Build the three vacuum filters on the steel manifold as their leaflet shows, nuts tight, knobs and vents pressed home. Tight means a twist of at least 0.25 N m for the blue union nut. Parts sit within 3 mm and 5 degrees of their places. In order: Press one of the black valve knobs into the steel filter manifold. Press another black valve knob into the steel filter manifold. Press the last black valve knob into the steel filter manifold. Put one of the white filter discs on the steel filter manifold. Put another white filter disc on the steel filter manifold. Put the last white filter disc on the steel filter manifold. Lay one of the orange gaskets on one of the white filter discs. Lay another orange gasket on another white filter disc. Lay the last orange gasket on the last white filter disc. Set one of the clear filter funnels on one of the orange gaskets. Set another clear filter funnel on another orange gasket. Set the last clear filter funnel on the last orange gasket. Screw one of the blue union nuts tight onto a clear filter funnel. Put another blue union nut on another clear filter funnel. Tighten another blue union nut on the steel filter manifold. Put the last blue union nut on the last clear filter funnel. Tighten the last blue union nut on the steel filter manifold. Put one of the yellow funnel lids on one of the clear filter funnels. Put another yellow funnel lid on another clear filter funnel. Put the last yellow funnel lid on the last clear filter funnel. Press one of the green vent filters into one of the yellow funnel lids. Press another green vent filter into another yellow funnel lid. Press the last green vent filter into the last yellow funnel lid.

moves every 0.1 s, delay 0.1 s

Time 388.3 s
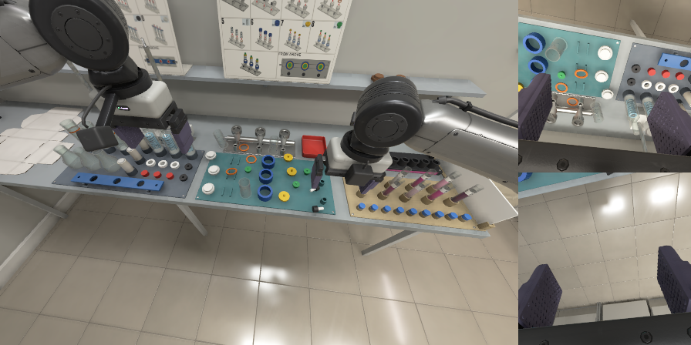C554 R545580303500600500599500486094e615547262 L454558314500600500401500514094e383526275 E507553

hold
R500498500 L500498500
R500493500e500493500 L500493500e500493500
R500486500e500485500 L500486500e500485500
R500479500e500479500 L500479500e500479500
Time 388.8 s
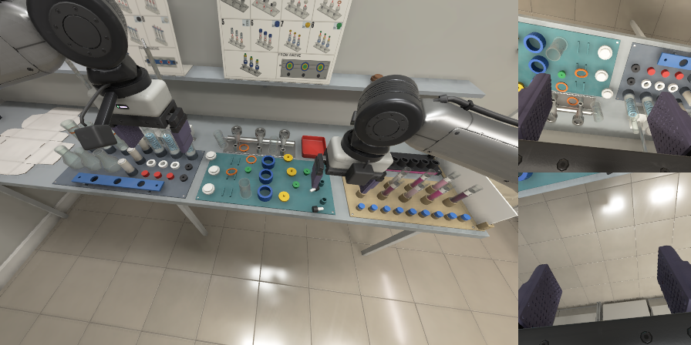C554 R545579303500600500599500486094e615546262 L454558314500600500401500514094e383526275 E507553

R500474500e499477500 L500474500e501477500
R500474500e499477500 L500474500e501477500
R500476500e499477500 L500476500e501478500
R500480500e500479500 L500480500e500480500
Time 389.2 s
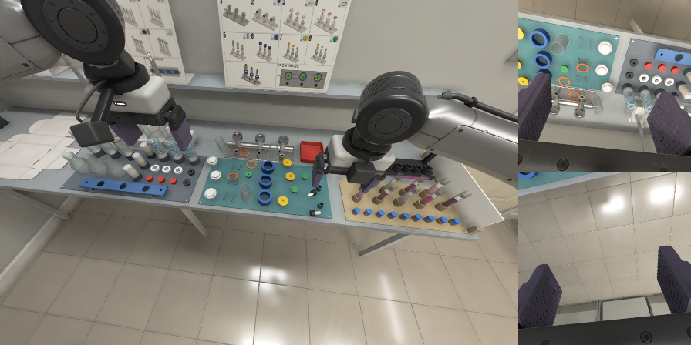C554 R545578303500600500599500486094e615546262 L454556314500600500401500514094e384526275 E507553

R500480500e500480500 L500480500e500480500
R500480500e500480500 L500480500e500480500
R500479500e500480500 L500479500e500479500
R500480500e500480500 L500480500e500479500
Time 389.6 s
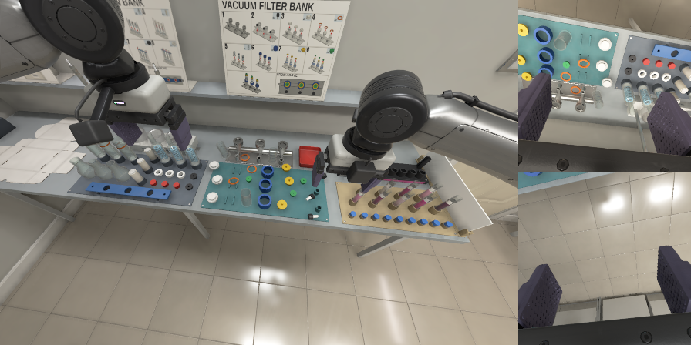C554 R545577303500600500599500486094e615546262 L454556314500600500401500514094e384526275 E507553

R500480500e500480500 L500481500e500479500
R500480500e500479500 L500480500e500480500
R500480500e500480500 L500480500e500480500
R500482500e500481500 L500482500e500481501
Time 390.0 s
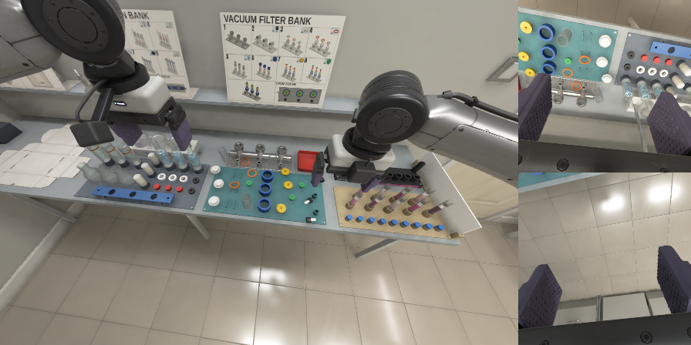C554 R545578303500600500599500486094e615546262 L454556314500600500401500514094e384526275 E507553

R500488500e501484500 L500488500e499483501
L500494500
R500499500
hold
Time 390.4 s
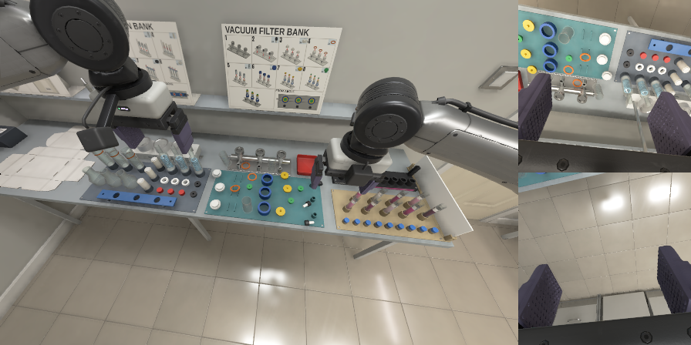C554 R545580303500600500599500486094e615547262 L454558314500600500401500514094e383526275 E507553

hold
hold
hold
R500500500 L500500500 B500500494
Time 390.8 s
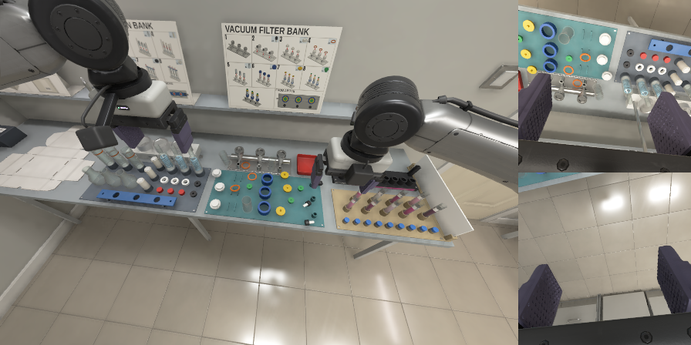C554 R545579303500600500599500486094e615547262 L454558314500600500401500514094e383526275 E507553

B500499484
B500499473
B500498462
B500497451
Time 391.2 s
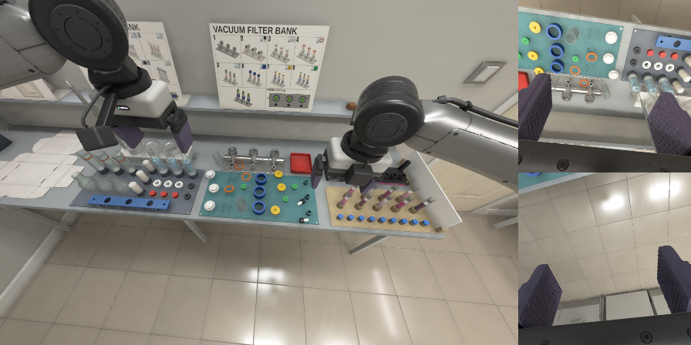C554 R545579303500600500599500486094e615547262 L454558314500600500401500514094e383526275 E507553

B500497441
B501497434
B501496428
B501496423
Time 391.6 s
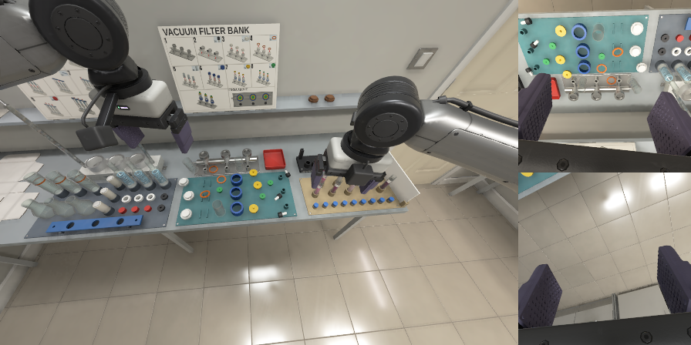C554 R545579303500600500599500486094e615547262 L454558314500600500401500514094e384526275 E507553

B501496420
B501496418
B501496418
B502496420
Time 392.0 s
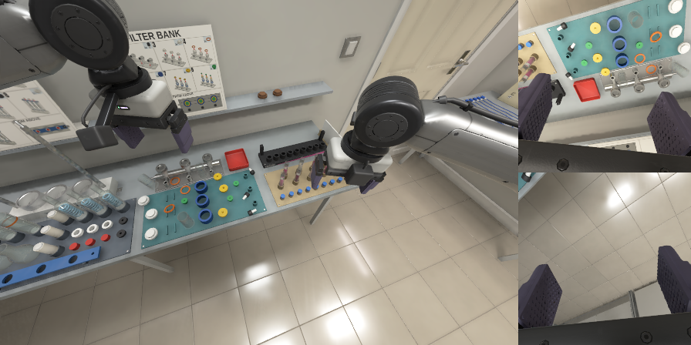C554 R545579303500600500599500486094e615547262 L454558314500600500401500514094e383526275 E507553

B502496423
B502497430
B502498436
B502498444
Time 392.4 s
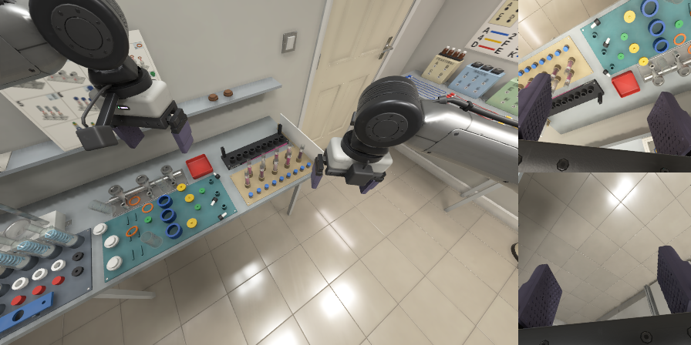C554 R545579303500600500599500486094e615547262 L454558314500600500401500514094e383526276 E507553

B501498453
B501498463
B501499475
B501500487
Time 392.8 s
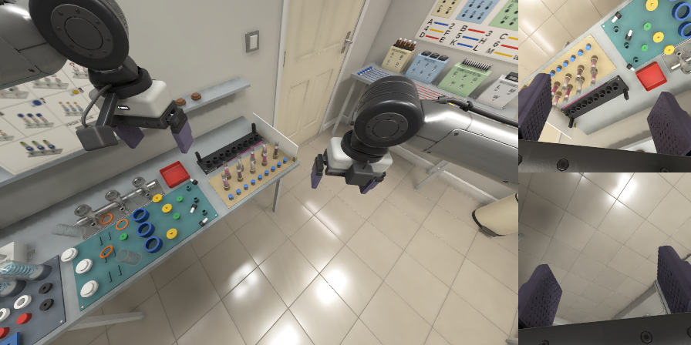C554 R545579303500600500599500486094e615547262 L454558314500600500401500514094e383526276 E507553

hold
hold
hold
hold
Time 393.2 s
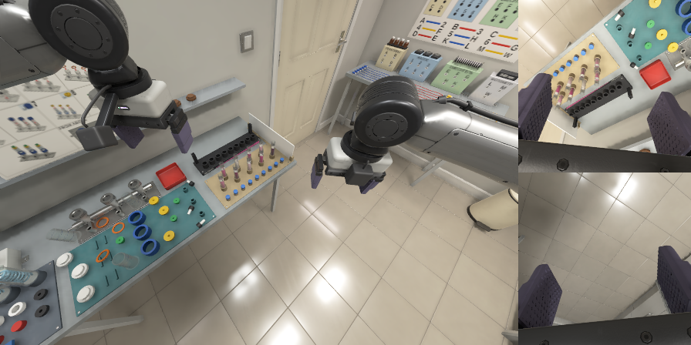C554 R545579303500600500599500486094e615547262 L454558314500600500401500514094e383526276 E507553

hold
E508500
E531501
E564501
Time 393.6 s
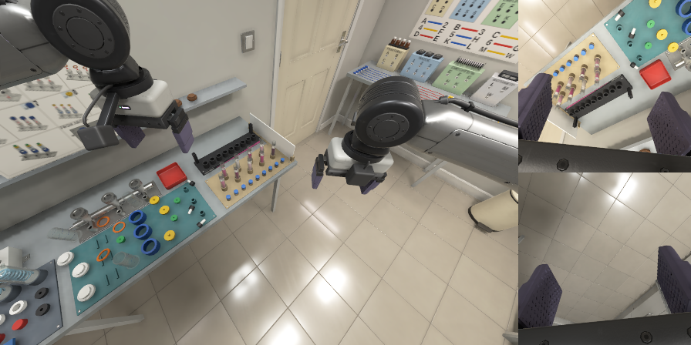C554 R548579301500600500598500482094e616547259 L457558316500600500402500518094e385526279 E509553

E597502
E621502
E631503
E624503
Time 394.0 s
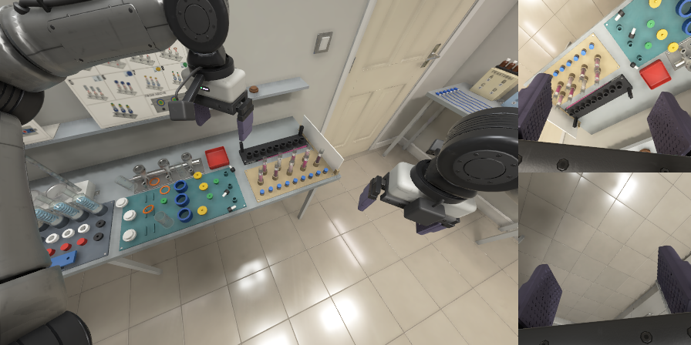C554 R573579274500600500581500442094e616546206 L497558326500600500419500558094e416526325 E535554

E600502
E564501
hold
hold
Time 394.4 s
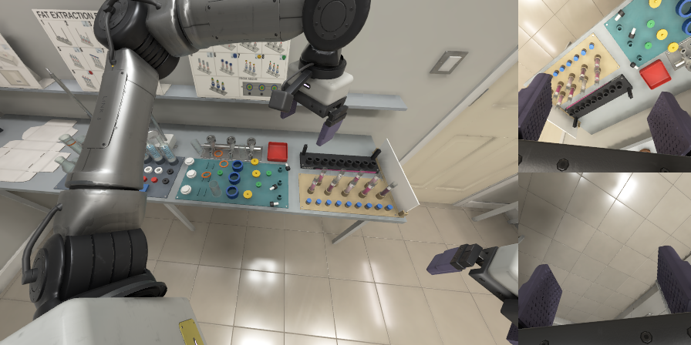C555 R582579248500600500557500418094e600546169 L529557322500600500443500582094e452526348 E555554

hold
hold
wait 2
L498509501501501499460
L497520503501502498460
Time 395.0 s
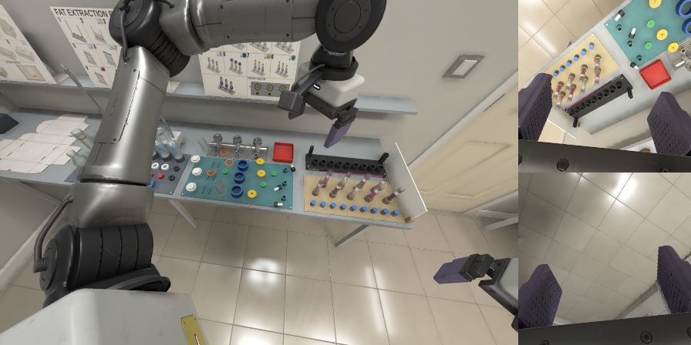C555 R583579246500600500555500417094e599546167 L530558322500600500445500583094e454526349 E555554

L495536505502503497460
L493547506503504495500
L492554506504506493500e482525511
L492555506505507492460e480525510
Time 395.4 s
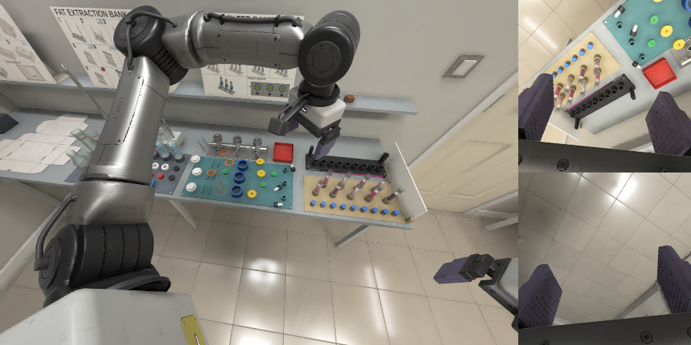C555 R583579246500600500556500417094e599546167 L528574324506600503449500586082e448536353 E555554

L492555506505507491460e480527509
L493555506505508490468e481530508
L494555506505509489500e480531507
L494555506505509489500e479531506
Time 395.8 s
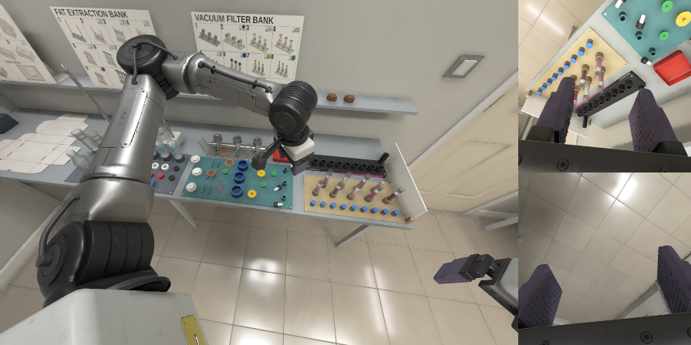C555 R583579246500600500555500417094e599546167 L525597327520597509459500591046e440548357 E555554

L493554506505509488500e480531503
L493554506504509488500e478531502
L494554506504509488500e479531501
L494554505504509488500e482528500
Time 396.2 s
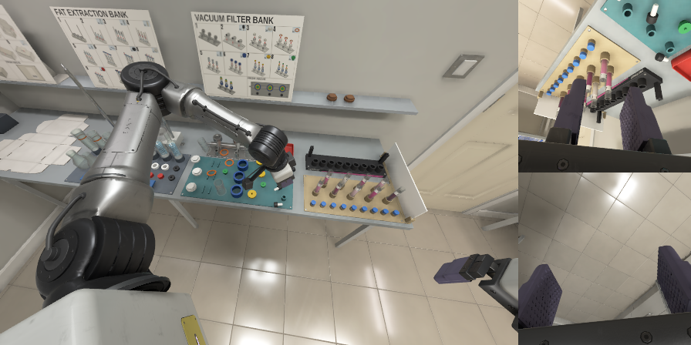C555 R583579246500600500555500417094e599546167 L522620329538592511471500596036e432561358 E555554

L494555505503508488500
L494555506502508489500
L494555506502507490500
L494554506502507490500
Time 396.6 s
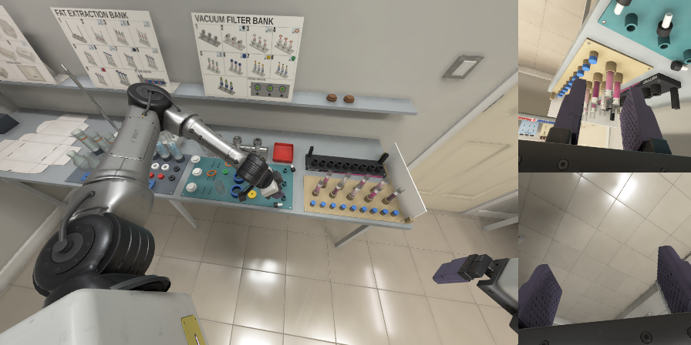C555 R583580246500600500555500417094e599547167 L520644331553584509483500599036e427573357 E555554

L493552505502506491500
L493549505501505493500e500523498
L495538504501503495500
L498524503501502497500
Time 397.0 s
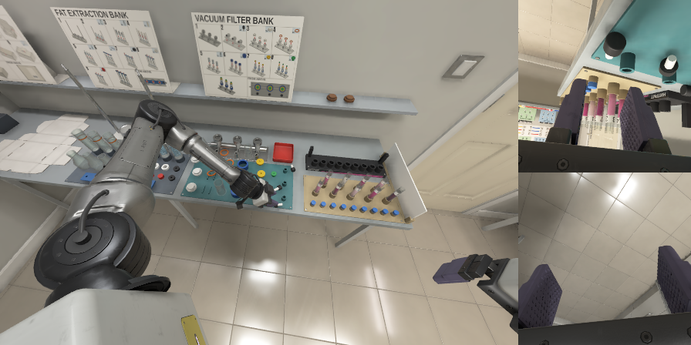C555 R583579246500600500555500417094e599546167 L517664333563577505492500600036e426582356 E555554

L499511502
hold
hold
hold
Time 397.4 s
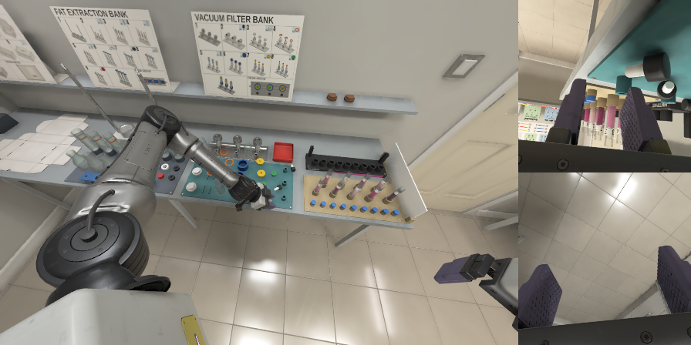C555 R583579246500600500556500417094e599546167 L516669334565576505493500600036e426584356 E555554

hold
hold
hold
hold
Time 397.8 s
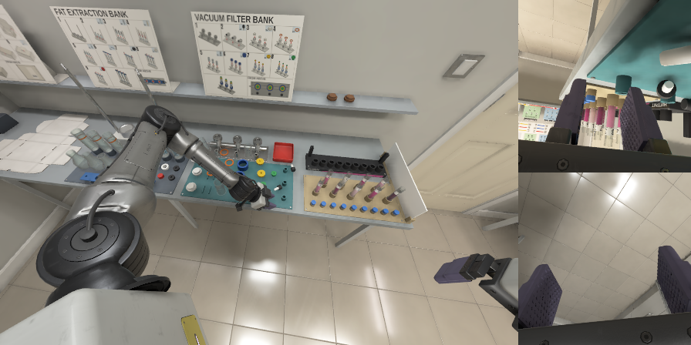C555 R583579246500600500556500417094e599546167 L516669334565576505493500600036e426584356 E555554

L499500501499503503488
L497500501499507506500
L495500503500513511500e514480505
L493501504501518515500e520475506
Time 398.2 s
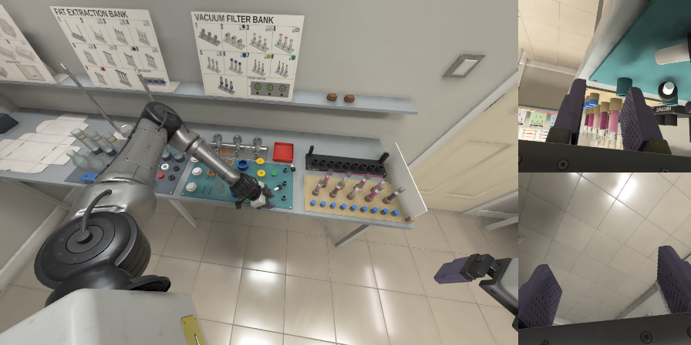C555 R583579246500600500555500417094e599546167 L515669334560580500499500600036e428581357 E555554

L493500504502520517500e527472506
L492500505503520517500e528472505
L491499505504520517500e524478503
L490499506505520517500e518487502
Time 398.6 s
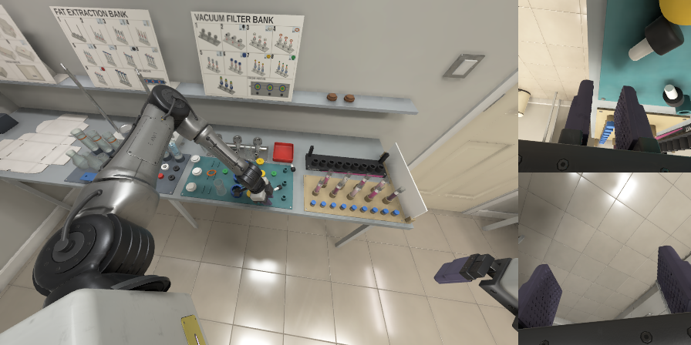C555 R583579246500600500556500417094e599546167 L512669336536593489531499595024e439569359 E555554

L490499505506521517500e513495501
Re500501501 L491500506507521516500e509503500
L491499507508520515500e506506500
Re500500500 L492499507509518513500e505508500
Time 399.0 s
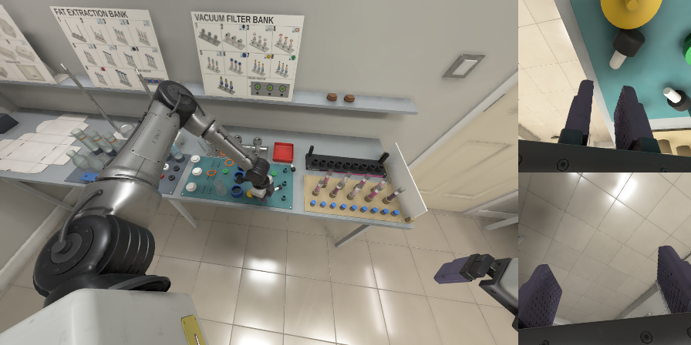C555 R583579246500600500555500417094e599546167 L508668339511599492557500582024e443569359 E555554

L494499505507514510500e504506500
L497500503505509506500e503504500
L499500502503504503500
hold
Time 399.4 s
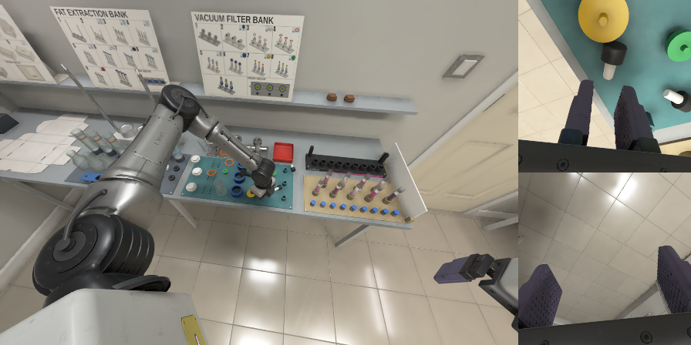C555 R583579246500600500556500417094e599546167 L506668341500600500569500573024e445571359 E555554

L499500500500500500500
hold
L500501500
L500507502e497507500
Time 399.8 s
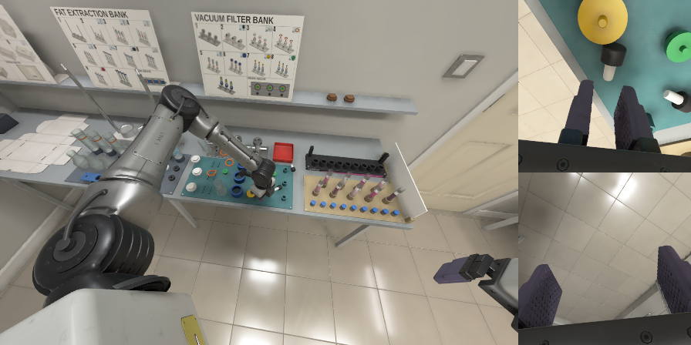C555 R583579246500600500555500417094e599546167 L506668341500600500569500573024e445571359 E555554

L499514503500499500500e496516499
L498518502e495518499
L499517501e499518498
L500513500
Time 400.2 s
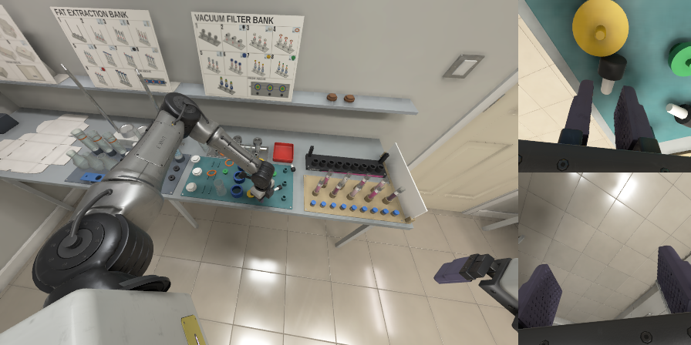C555 R583579246500600500555500417094e599546167 L506675342500600500568501573024e444578358 E555554

L500508500
hold
hold
hold
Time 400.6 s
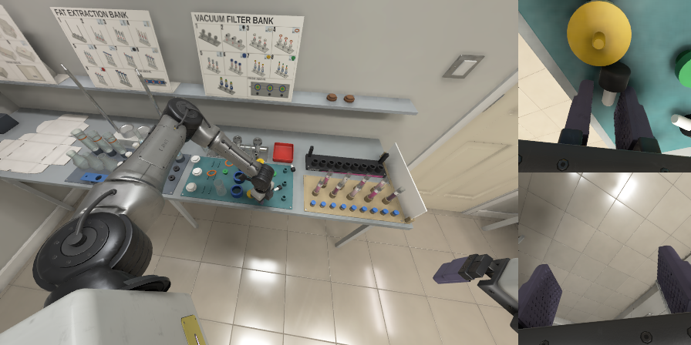C555 R583579246500600500555500417094e599546167 L506677342500600500568500573024e444580358 E555554

hold
L500496499
L501490499
L501481499
L502477498
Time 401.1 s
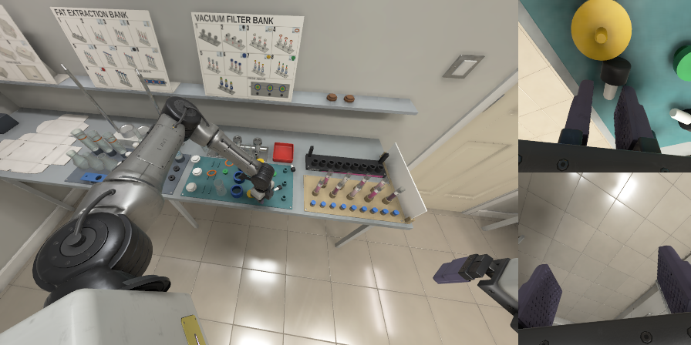C555 R583579246500600500555500417094e599547167 L506673341500600500568500573024e443578358 E555554

L504485498
L507497498
hold
hold
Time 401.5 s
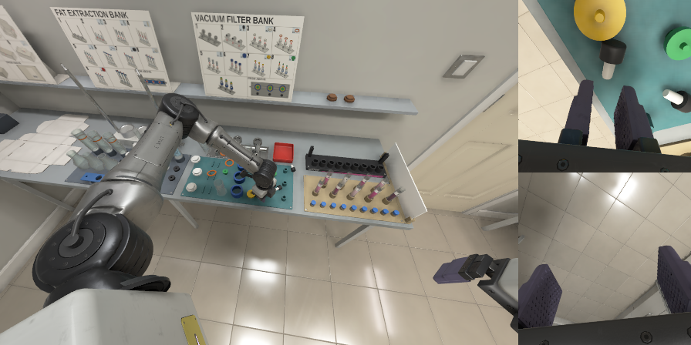C555 R583579246500600500555500417094e599547167 L508669340500600500568500573024e443577359 E555554

hold
hold
hold
L496501504500500500512
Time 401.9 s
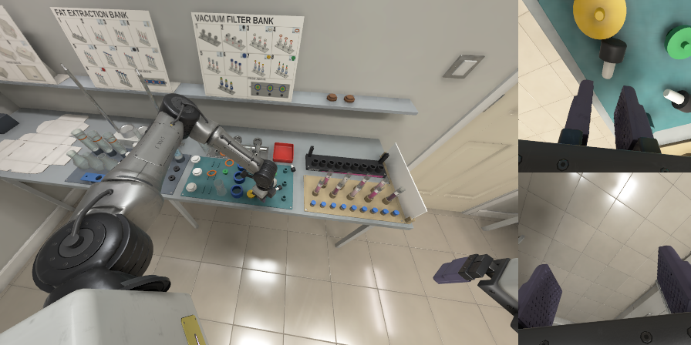C555 R583579246500600500555500417094e599546167 L508669340500600500568500573024e443577359 E555554

L492501508
L490501509
L491501508501499500500
L495501505
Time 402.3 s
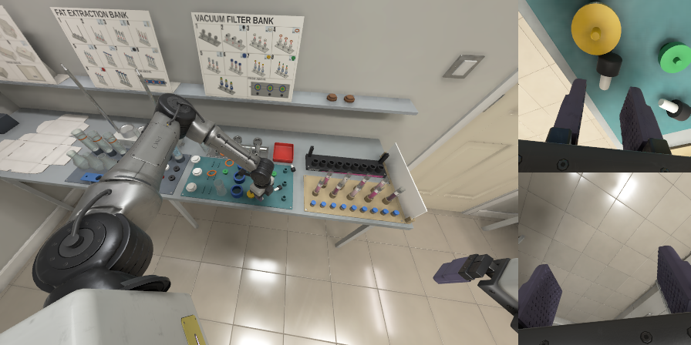C555 R583579246500600500556500417094e599546167 L504670344500600500568500574036e439576358 E555554

hold
hold
hold
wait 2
L505504495499500500488
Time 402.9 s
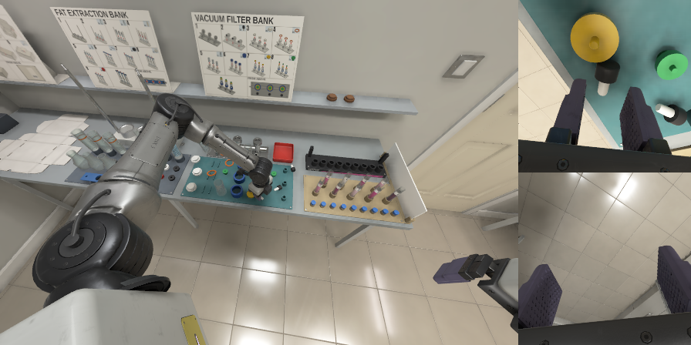C555 R583579246500600500555500417094e599546167 L504670344500600500567500574036e439576358 E555554

L509508491
L509512491
L506514494
L502512497
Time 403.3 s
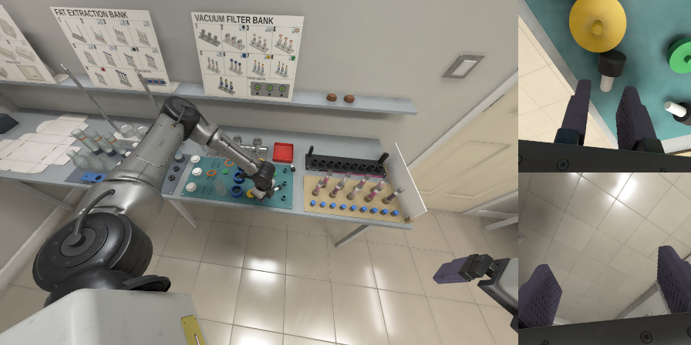C555 R583579246500600500555500417094e599546167 L507675341500600500567500574024e444579358 E555554

L501508499
L500504500500500499500
hold
hold
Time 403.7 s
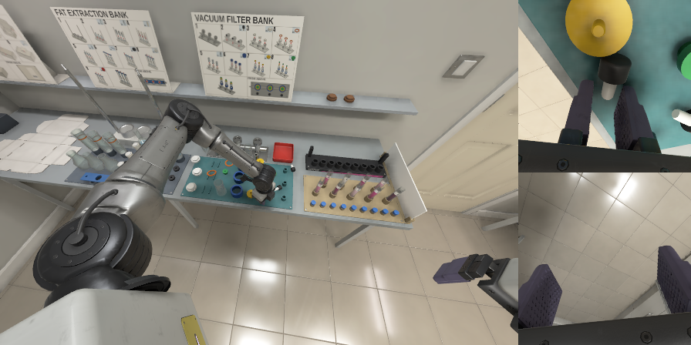C555 R583579246500600500556500417094e599546167 L507677341501600500567500574024e445581358 E555554

hold
L501500500500500500485
hold
L500500500
hold
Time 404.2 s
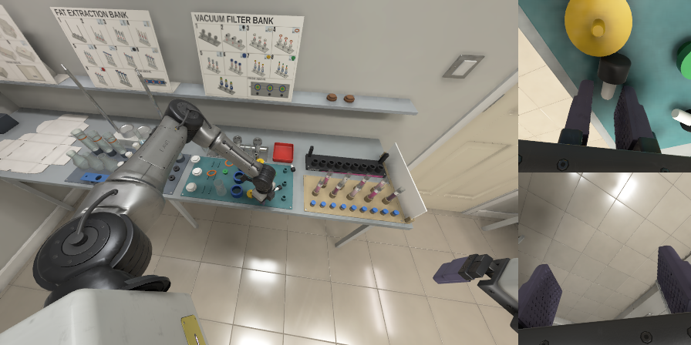C555 R583579246500600500555500417094e599546167 L507677341501600500567500574024e445581358 E555554

hold
L500500500500500500497
L500499500
L501496499
L504492498500501500500e503494501
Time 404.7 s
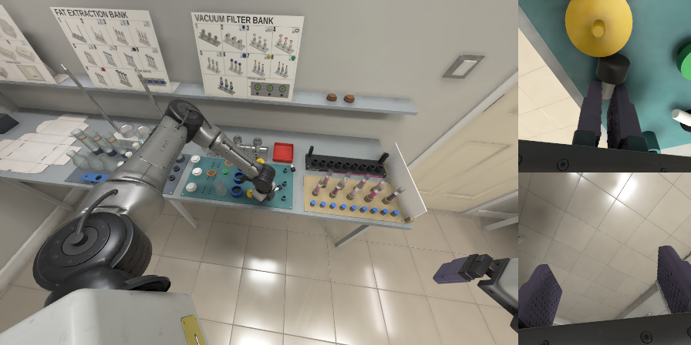C555 R583579246500600500555500417094e599546167 L507677341501600500567500574010e444580358 E555554

L507487497500504500500
L510485497500508500500
L513489496500512500500
L515496496500514500500
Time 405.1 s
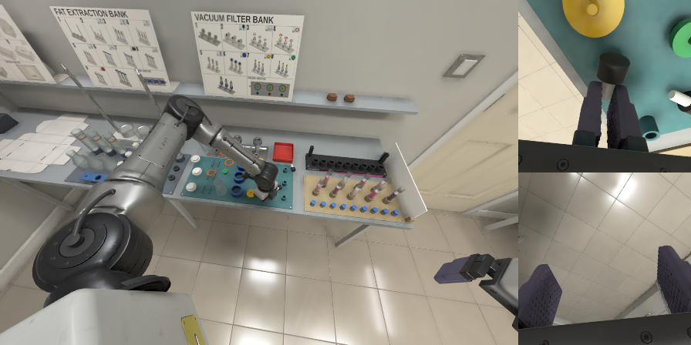C555 R583579246500600500555500417094e599546167 L510671340501600500573500568010e447577358 E555554

L515502496500513500500
L513506497500511500500
L508510498500509500500
L504513500500506500500
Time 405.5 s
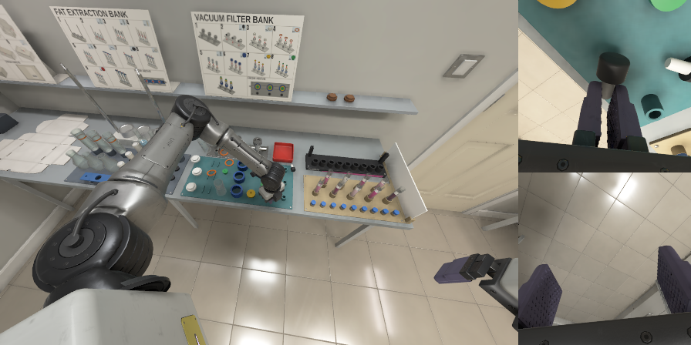C555 R583579246500600500555500417094e599546167 L516672338501600499584500554010e453578358 E555554

L501512500
L500508500
L500504500
hold
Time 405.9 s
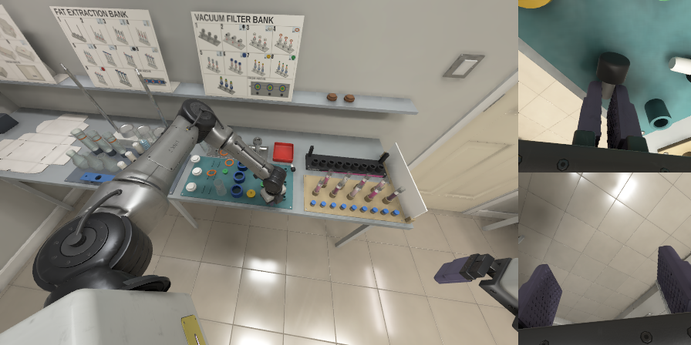C555 R583579246500600500556500417094e599546168 L517676338500600499586500551010e455580357 E555554

hold
L500500500500500500510
hold
hold
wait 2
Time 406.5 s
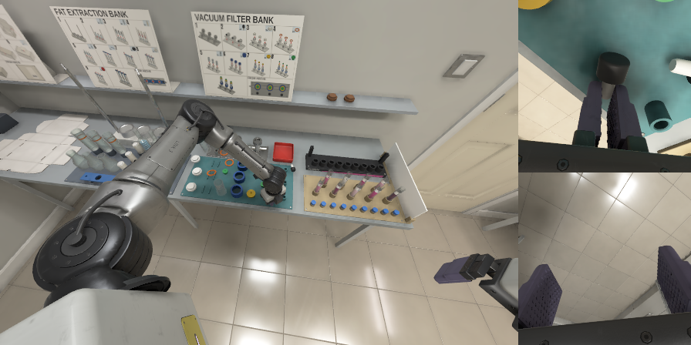C555 R583579246500600500555500417094e599546167 L517676338500600499586500551013e455580357 E555554

hold
hold
hold
hold
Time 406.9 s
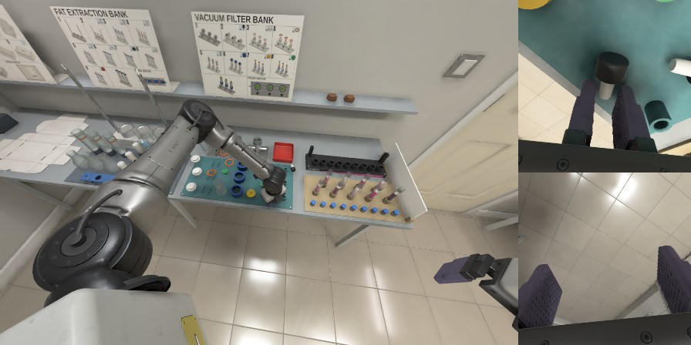C555 R583579246500600500555500417094e599546167 L517676338501600499586500551020e455580357 E555554

L500492500500500500516
L499484501499500500500
L496481507494500496500e481487503
L492485512488500493500
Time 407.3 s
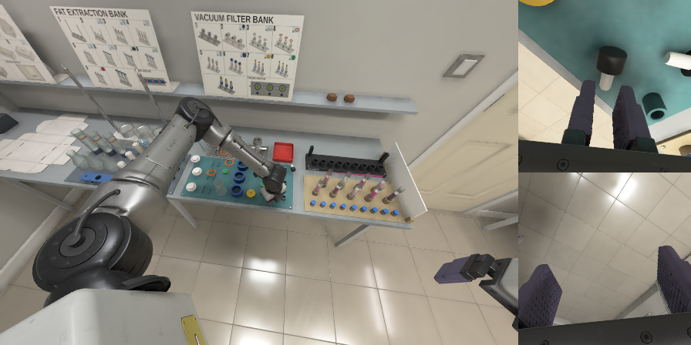C555 R583579246500600500555500417094e599546167 L516671339502600496586500551030e451577358 E555554

L490490515484500490500
L490495515483500489500
L491498515484500490500
L492499515485500491500
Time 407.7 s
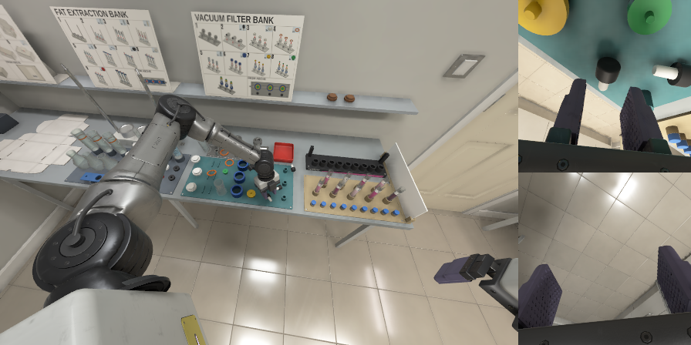C555 R583579246500600500555500417094e599546167 L512669345516595473586500551036e438578358 E555554

L493500513488500493500
L494501510492500495500
L497501505
L499501502499500499500
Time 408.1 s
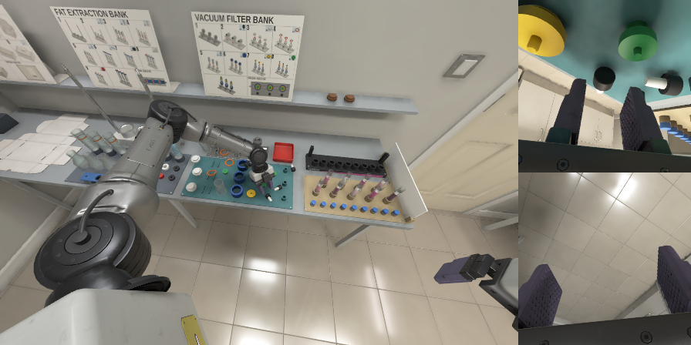C555 R583579246500600500555500417094e599546167 L510669349523590462586500551036e433580358 E555554

L500500500
hold
L500499500500499500500
L500499500502495501500
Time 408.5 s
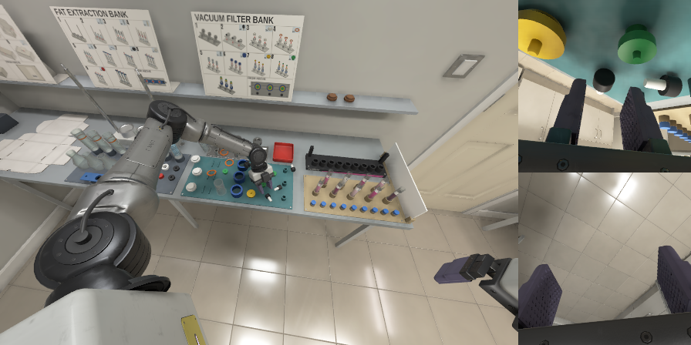C555 R583579246500600500555500417094e599546167 L510669350523589461586500552036e433581358 E555554

L501499501503490502500
L500498502505483504500
L500498503507477506500e498489501
L500497503508473508500
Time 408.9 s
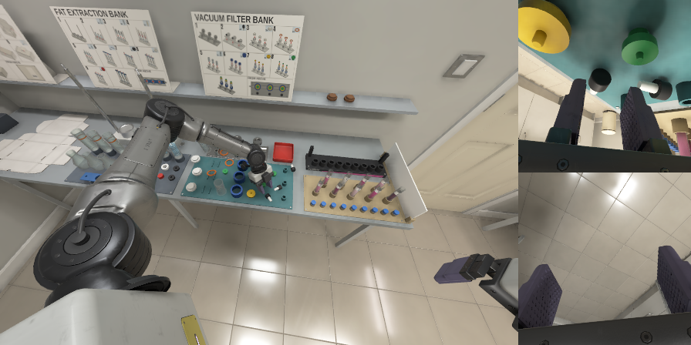C555 R583579246500600500556500417094e599546167 L510668350526593474572500570036e431578358 E555554

L500498503507472509500
L499498502505472510500
L498498502505472510500
L498498502504472510500e511494502
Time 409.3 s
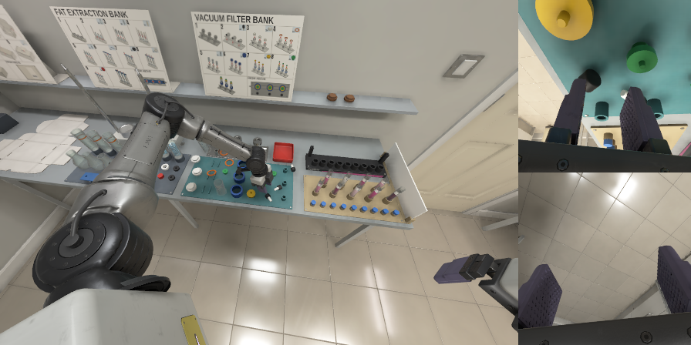C555 R583579246500600500555500417094e599546167 L509667351520598492539500592036e433575358 E555554

L498499502503471511500
L498498502501471511500
L497498501500471511500
L496500501499471511500
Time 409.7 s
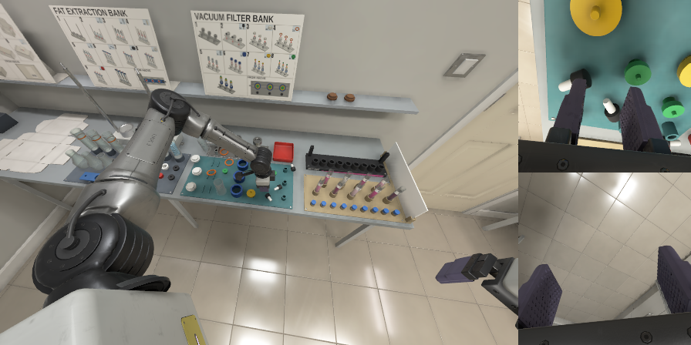C555 R583578246500600500556500417094e599546168 L508666352506600500499500600036e438573359 E555554

L496501500498472512500
L497501500497472511500
L498501499496472511500
L498502499495472510500e513501500
